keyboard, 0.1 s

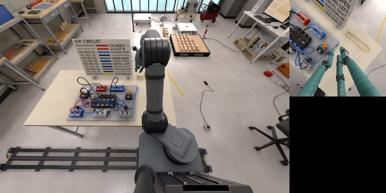R -52 548 612, -23 92 32, 13 -30 94, 24. Base. Head 0 57. Camera 841, 0 84 54, 100 0 0

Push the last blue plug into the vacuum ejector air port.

> f15
